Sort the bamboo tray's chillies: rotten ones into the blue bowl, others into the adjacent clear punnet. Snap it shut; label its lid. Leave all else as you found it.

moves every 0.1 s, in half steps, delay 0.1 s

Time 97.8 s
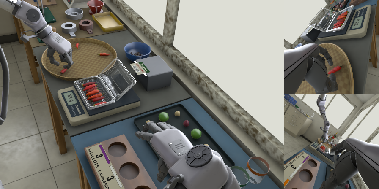C540 R513634354476586544459450576096t515488623i526605624m505606625r484606622l460602603e471611270 L428666481500600500403500522010t515471608i522436609m505457574r489460566l473463559e347569459

L508528499t500495500
L500516503i499505500
Lt500498500i499505500
Li499505500
L500496500t500498500i499505500
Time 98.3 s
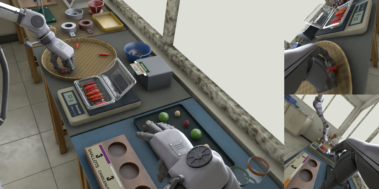C540 R513634354476586544459450576096t515488623i526605624m505606625r484606622l460602603e471611270 L429670481500600501403500523001t515466609i522443610m505457574r489460566l473463559e348576454

L500486500t501500499i500501499
L500474500t501497498i500502498m500500497r500500497l500500498
L500468500
L500470500t501495498i500504498m500500497r500500497l500500497
L501482498m500500497r500500497
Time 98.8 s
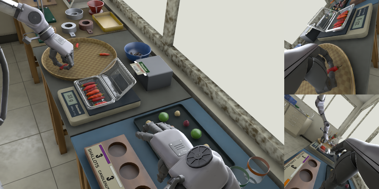C540 R513634354476586544459450576096t515488623i526605624m505606625r484606622l460602603e471611270 L429664481500600501403500522000t515465608i522444609m505457571r489460563l473463557e347566461

Lm500500497l500500498
Lm500500497r500500497l500500498
L500500500m500500497r500499497l500500498
L500496500m500500497l500499498
L506478495500506500500
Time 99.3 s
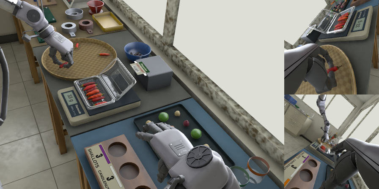C540 R513634354476586544459450576096t515488623i526605624m505606625r484606622l460602603e471611270 L429663481500600501403500522000t515465608i522444609m505456566r488459558l473462554e347564462

L517460480500514500500m500499498r500499499
L540454457500522500500
L559458434499528502500i500504498r500499499l500499499
L568476421499528502500
L573490417500528500500
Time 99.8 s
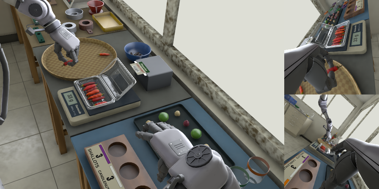C540 R513634354476586544459450576096t515488623i526605624m505606625r484606622l460602603e471611270 L440653468499600501409499542000t515465608i522444609m505455564r488458557l472461552e349568461

L577498415498530499500
L579500411498530499500
L578500413499528502500
L574502415499528502500t500497499i500503499
L551512441499520502500t500499500i500501500
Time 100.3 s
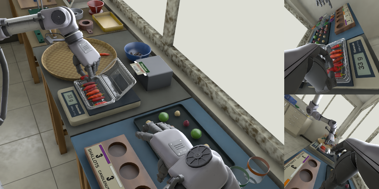C540 R513634354476587544459450576096t515488623i526605624m505606625r484606622l460602603e471611270 L461653445500600500424500564000t515465608i522444609m505455564r488458557l472461552e371609429

L522526472499510502500t500501500i500500499
L503524492i500499500
hold
Lt500501500i500499500
Lt500503500i500497500
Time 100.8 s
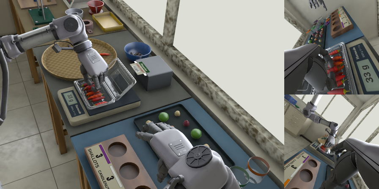C540 R513634354476586544459450576096t515488623i526605624m505606625r484606622l460602603e471611270 L464656441500600500427500568002t515467608i522443610m505455564r488458557l472461552e378614421

Lt501505500i501495500
Lt501503500m500500502r500501502l500501501
Lt500501500i500497500m500501505r500501505l500501504
Lm500501505r500501505
Lm500501504
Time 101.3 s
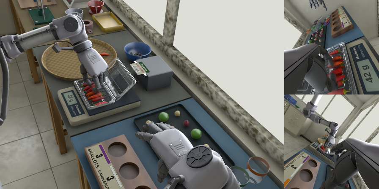C540 R513634354476586544459450576096t515488623i526605624m505606625r484606622l460602603e471611270 L464656441500600500426500568008t515470608i522438610m505456568r489459561l473462555e378614422

Lm500500504r500501503l500501503
Lm500500504r500501503
L498488510501500498500t500501500i500498500l500500502
L493470527502500497500m500500502r500500502l500500501
L479472558505502493500l500500501
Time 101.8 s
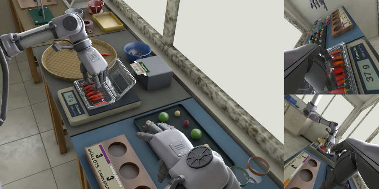C540 R513634353476587544459450576096t515488623i526605624m505606625r484606622l460602603e471611270 L464655442500600500426500568009t515471608i522436610m505457573r489460565l473462558e377613423

L465488592505504489500
L459500618508504486500
L468504626510504482500
L486506625510504482500
L503506624510504482500
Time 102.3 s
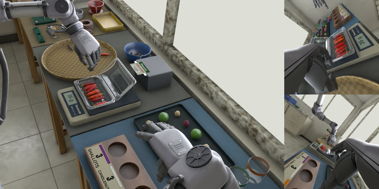C540 R513634354476586544459450576096t515488623i526605624m505606625r484606622l460602603e471611270 L456653474514599508429504571010t515471608i522436610m505457574r489460566l473463559e364590454

L513506624509504484500
L519506626510504485500
L523516624510504485500
L525534618511504484500
L521542595509502487500
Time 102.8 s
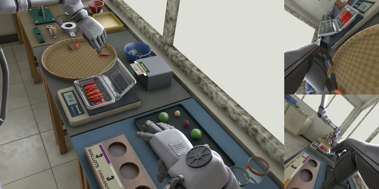C540 R513634354476586544459450576096t515488623i526605624m505606625r484606622l460602603e471611270 L462656508530594515433509574010t515471608i522436610m505457574r489460566l473463559e384591462

L515542569509502491500
L508530537506502495500
L504516512
hold
hold
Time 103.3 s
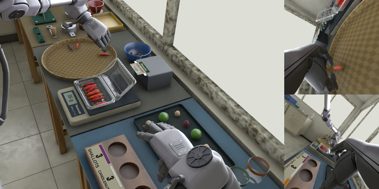C540 R513634354476586544459450576096t515488623i526605624m505606625r484606622l460602603e471611270 L464663518535592518435510575010t515471608i522436610m505457574r489460566l473463559e398591464

L500502497
L506514487
L513526482500500503500t500498500i500502500
L510530485t500495500i499505500
L503526495
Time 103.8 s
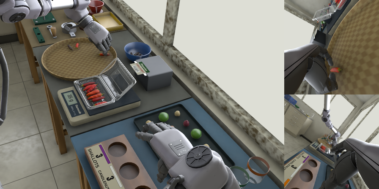C540 R513634354476587544459450576096t515488623i526605624m505606625r484606622l460602603e471611270 L466667515533592518435509575007t515469608i522438610m505457574r489460566l473463559e400593462

L499516502i499505500
Lt500498500i499505500
Li499505500
L500500497t500502500i500501500
L498488499t501499499i500501499m500500499r500500499l500500499
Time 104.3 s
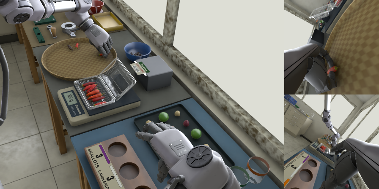C540 R513634354476586544459450576096t515488623i526605624m505606625r484606622l460602603e471611270 L466669515533592518434509575001t515467608i522444610m505457574r489460566l473463559e402593462

L498476499t501497498i500502498m500500497r500500497l500500497
L500468500t501496499i500504498
L500470500t500498500i500502499m500500497r500500497
L500480500m500500497r500500497l500499498
Lr500499498
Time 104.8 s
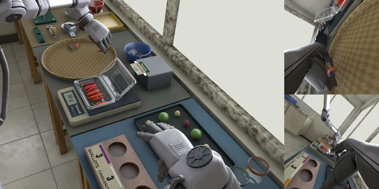C540 R513634354476586544459450576096t515488623i526605624m505606625r484606622l460602603e471611270 L466662515533593518434509575001t515466608i522444609m505457570r489460562l473462556e396593462

Li500503499
hold
L501496498
L496478488500498500500
L490458469
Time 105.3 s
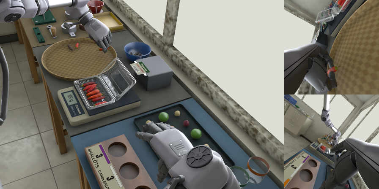C540 R513634354476586544459450576096t515488623i526605624m505606625r484606622l460602603e471611270 L466660514533593519434509575001t515466608i522444609m505457569r488459561l473462555e393593462

L479456432500496500500
L472468400498496499500
L470482376498496499500t501497499m500500499r500500499
L470492372500496497500t501496499i500503499
L476498371498496496500i500504498m500499498r500500498l500499499
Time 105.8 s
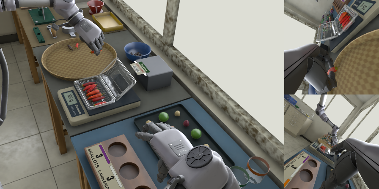C540 R513634354476586544459450576096t515488623i526605624m505606625r484606622l460602603e471611270 L459653488532592520431508572000t515466608i522444610m505457568r488459560l473462555e362585458

L485498372m500499498r500499498l500499498
L501500369498498499500
L521500373498496499500t500498499i500503498
L537498377498496499500m500500501r500500501l500500501
L548498382498496499500l500501501
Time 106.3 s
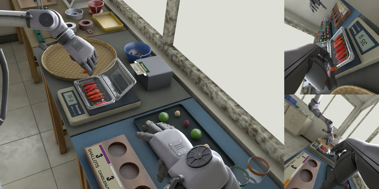C540 R513634354476586544459450576096t515488623i526605624m505606625r484606622l460602603e471611270 L461652453533592520429510569001t515466608i522444610m505456566r488458558l472461553e355598434

L552500387500496500500i500503499r500501502
L549502395500496500500i500502499r500501501
L534512426t500499500i500501500r500500499
L518522464500498500500t500501500i500499500l500499500
L505518489
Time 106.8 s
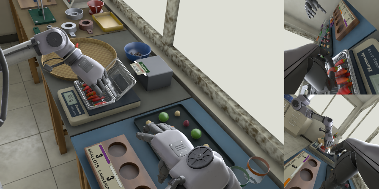C540 R513634353476587544459450576096t515488623i526605624m505606625r484606622l460602603e471611270 L471655431532592522427510567002t515466608i522444610m505456567r488458559l473461554e373615395

Lt500501500
Lt500501500i500499500
Lt500503500i500497500
L499500502t500505500i500494500m500500502r500500502l500501501
Lt500503500m500501504r500501505l500501503
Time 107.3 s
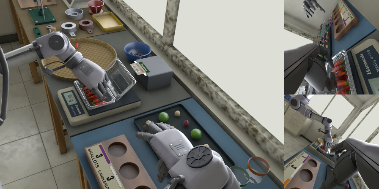C540 R513634354476586544459450576096t515488623i526605624m505606625r484606622l460602603e471611270 L471656431532592522427510567007t515470608i522440610m505456567r488458559l473461554e373615394

Lt500501500m500501505r500501505l500501504
L496492509500496500500i500498500m500501504r500501504l500501504
L487478525497488500500t500501500i500498500m500500503r500501503
L473476552493472500500
L459488583488450499500t501501500r500500501
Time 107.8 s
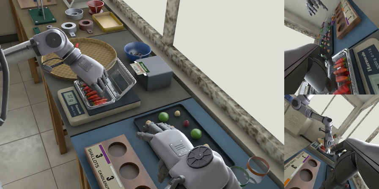C540 R513634354476586544459450576096t515488623i526605624m505606625r484606622l460602603e471611270 L468652436530593522420511559010t515471608i522436610m505457573r489460566l473462559e367613401

L449498604486436500500m500500501
L446502611484430499500
L446502611485430497500
L444504615486428500500
L445504613486430500500
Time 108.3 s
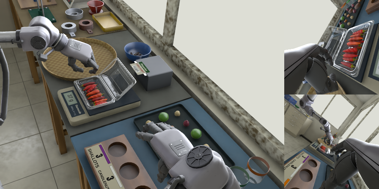C540 R513634354476586544459450576096t515488623i526605624m505606625r484606622l460602603e471611270 L453653466515596522401516498011t516472608i522436610m505457574r489460566l473462559e348598424

L447502614487430498500
L443504616486428500500
L442504618486426500500
L444504615487428501500
L443506616487428501500
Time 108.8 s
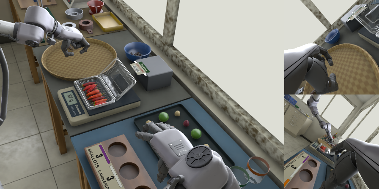C540 R513634354476586544459450576096t515488623i526605624m505606625r484606622l460602603e471611270 L438653496504599513424511436011t516472608i522435610m505457574r489460566l473462559e345585443

L444516615486428500500
L449532608486428500500
L454542590487436501500
L467542565489450502500
L478532538493468503500
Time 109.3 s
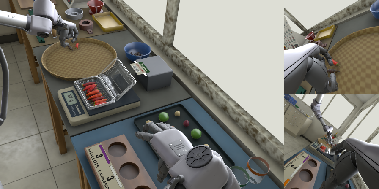C540 R513634354476586544459450576096t515488623i526605624m505606625r484606622l460602603e471611270 L426660520501600502469502405011t516472608i522435610m505457574r489460566l473462559e353587449

L490516515
L496506502
hold
hold
L502514511502498501500
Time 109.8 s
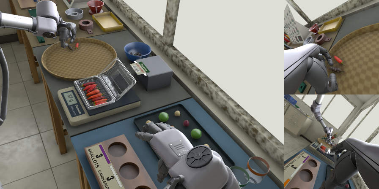C540 R513634354476586544459450576096t515488623i526605624m505606625r484606622l460602603e471611270 L424663523500600500478500403011t516472608i522435610m505457574r489460566l473462559e358591448

L503530519t500498500i500502499
L505534513t500495500i500506499
L502528504
L500516500i500505500
L498506499t500498500i500504500
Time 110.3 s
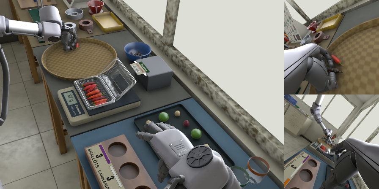C540 R513634354476586544459450576096t515488623i526605624m505606625r484606622l460602603e471611270 L425670526499600500479500402003t516468608i522441609m505457574r489460566l473462559e364597446

Lt500498500i500504500
L500498500t500497500i500502500
L500486500t500500499i500501499m500500499
L500474500t500498498i500503498m500500497r500500497l500500498
L500468500
